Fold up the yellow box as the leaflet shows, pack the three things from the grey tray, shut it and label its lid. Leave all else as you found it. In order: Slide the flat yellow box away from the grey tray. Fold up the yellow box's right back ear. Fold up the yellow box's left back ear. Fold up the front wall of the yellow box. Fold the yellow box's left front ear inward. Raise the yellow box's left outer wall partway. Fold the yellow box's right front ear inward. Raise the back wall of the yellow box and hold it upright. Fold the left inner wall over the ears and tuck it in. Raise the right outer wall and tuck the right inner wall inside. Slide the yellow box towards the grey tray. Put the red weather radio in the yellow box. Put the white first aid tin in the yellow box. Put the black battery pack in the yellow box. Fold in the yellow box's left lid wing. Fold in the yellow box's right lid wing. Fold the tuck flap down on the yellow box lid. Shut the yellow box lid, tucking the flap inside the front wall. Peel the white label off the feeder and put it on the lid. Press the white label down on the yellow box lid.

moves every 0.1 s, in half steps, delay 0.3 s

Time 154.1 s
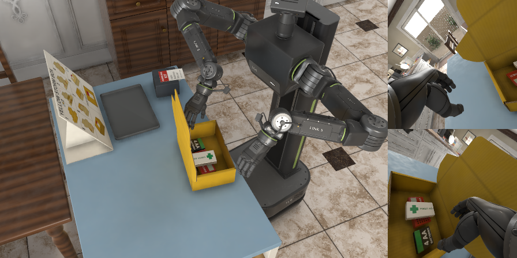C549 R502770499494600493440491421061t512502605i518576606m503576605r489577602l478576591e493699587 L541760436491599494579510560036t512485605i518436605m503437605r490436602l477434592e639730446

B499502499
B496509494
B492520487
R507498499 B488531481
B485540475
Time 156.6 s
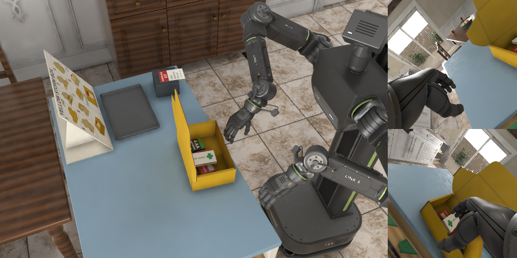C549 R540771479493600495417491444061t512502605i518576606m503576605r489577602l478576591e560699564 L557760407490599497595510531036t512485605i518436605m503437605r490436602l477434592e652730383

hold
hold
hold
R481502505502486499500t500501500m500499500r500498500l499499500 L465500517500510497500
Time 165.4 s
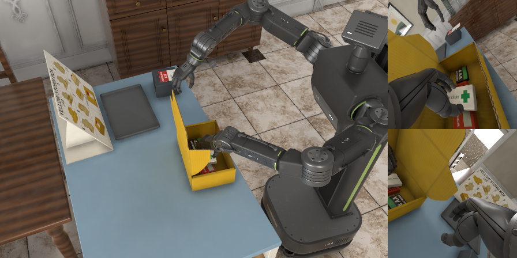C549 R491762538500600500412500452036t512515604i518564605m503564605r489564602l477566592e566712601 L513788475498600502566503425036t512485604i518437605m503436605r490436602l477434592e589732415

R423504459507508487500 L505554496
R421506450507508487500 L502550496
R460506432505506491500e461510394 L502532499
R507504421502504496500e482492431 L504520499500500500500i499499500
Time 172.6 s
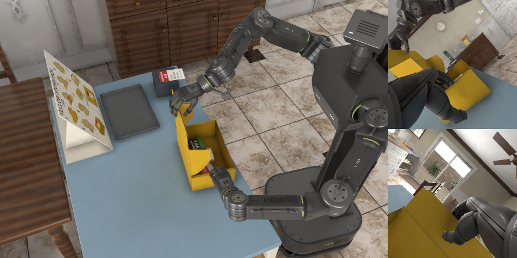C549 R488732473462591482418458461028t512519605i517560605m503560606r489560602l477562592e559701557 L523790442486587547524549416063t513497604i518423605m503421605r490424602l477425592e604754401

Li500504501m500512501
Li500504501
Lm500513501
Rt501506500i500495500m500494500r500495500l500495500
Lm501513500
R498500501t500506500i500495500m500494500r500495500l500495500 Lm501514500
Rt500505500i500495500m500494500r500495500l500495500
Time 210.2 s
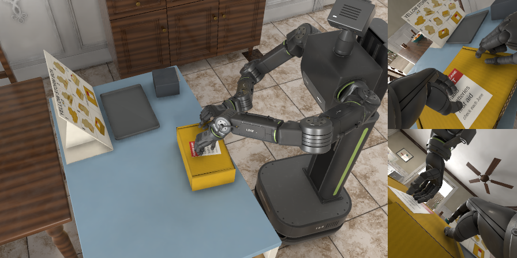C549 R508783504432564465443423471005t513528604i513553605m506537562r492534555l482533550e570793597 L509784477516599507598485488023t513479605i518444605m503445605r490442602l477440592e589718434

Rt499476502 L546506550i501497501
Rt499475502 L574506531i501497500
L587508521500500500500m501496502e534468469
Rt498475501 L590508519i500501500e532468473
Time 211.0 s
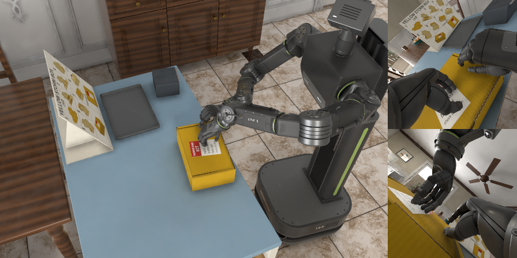C549 R508783504432564465443423471005t513527605i513553605m506537562r492534555l482533550e570793597 L517784488513599507599488488027t513479605i518441606m504439606r490442602l477440592e588713437

Lm500501501
Lm500502501
hold
L507488492m499502501
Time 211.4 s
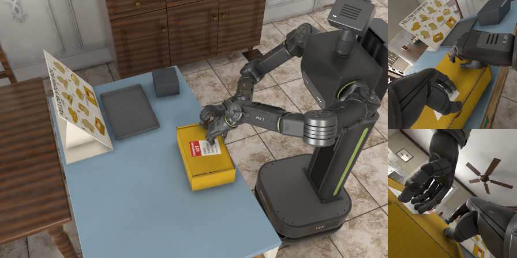C549 R507783504432564465443423471006t513526604i513553605m506537562r492534555l482533550e570793597 L522784489514599507598487488026t513480605i518442606m504440606r490442602l477440592e591711435

L507454477500500500500
R501492502 L506428452498500501500m499501500
R501458507 L508420428498500504500m500500499
R504430525e472470516 L509432407496500505500e563488451
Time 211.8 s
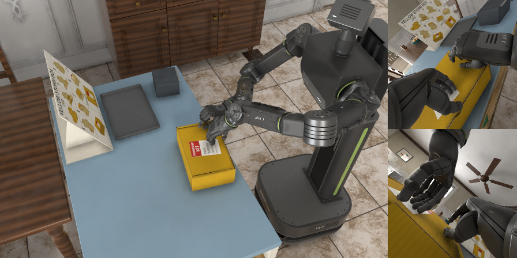C549 R507783504432564465443423471006t513526603i513553605m506537562r492534555l482533550e570793597 L523783488514599507598487488025t513480605i518442606m503442606r490442602l477440592e591711434

R505418549502500499500e472460539 L510444396496500508500e566496449
R508424575t500508501e481458563 L511454390495500509500e565502450
R507438591500500497500t501520500e493460579 L510460389495500509500e565510453
R509448599500500497500t501521500 L509462387495500509500e561514458
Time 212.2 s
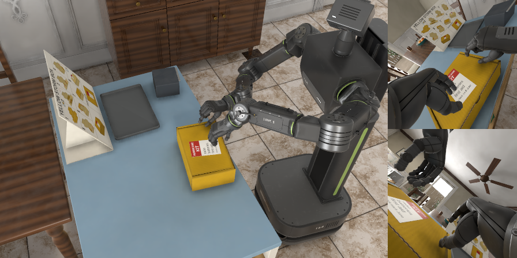C549 R507776506432565465442424470029t511503605i513553605m506537562r492534555l482533550e568791598 L524771476512599506599489488025t513480605i518442606m503442606r490442602l477440592e600708428

R508456602502500496500t501514499 L509464384495500509500e558520460
R508466585 L509464384495500509500e554520466
R506478554 L509466384495500509500e552522470
L509472407496500508500e540516479
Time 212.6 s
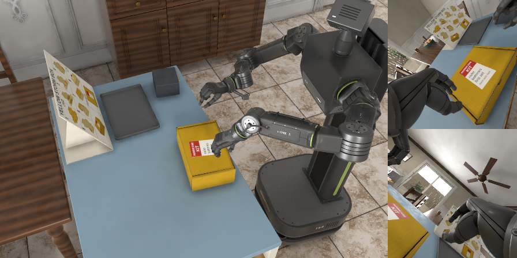C549 R508765521433566465441425470012t512520605i513553605m506537562r492534555l482533550e566784610 L525764457506600503599495488025t513480605i518442606m503442606r490442602l477440592e611709419

L506484442496500505500
hold
hold
hold
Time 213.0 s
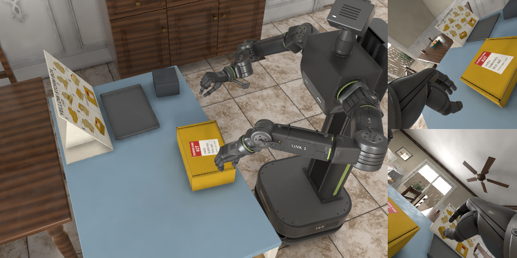C549 R509762529434567466441426469008t512525605i513553605m506537562r492534555l482533550e567779620 L527759438501600501599500488025t513480605i518442606m503442606r490442602l477440592e621713414

hold
R501500502
hold
hold
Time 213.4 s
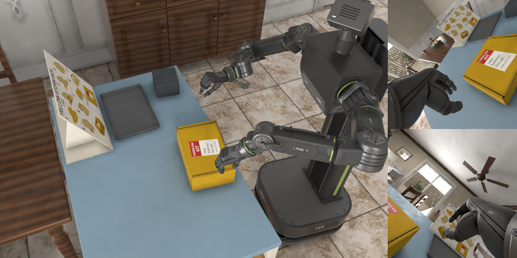C549 R509762529434567466441426470008t512525605i513553605m506537562r492534555l482533550e567779620 L526758437500600500599500488025t513480605i518442606m503442606r490442602l477440592e622713413

hold
hold
hold
hold
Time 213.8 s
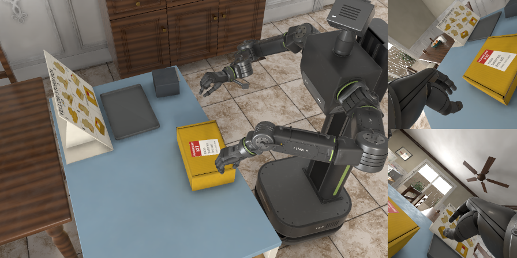C549 R509762529434567466441426470008t512525605i513553605m506537562r492534555l482533550e567779620 L527758436500600500599500488025t513480605i518442606m503442606r490442602l477440592e622713413

hold
hold
hold
hold
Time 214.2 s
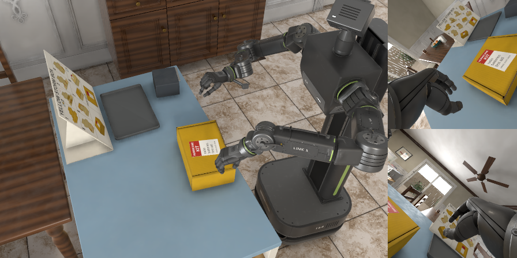C549 R509762529434567466441426470008t512525605i513553605m506537562r492534555l482533550e567779620 L527758437500600500599500488025t513480605i518442606m503442606r490442602l477440592e622713413

done
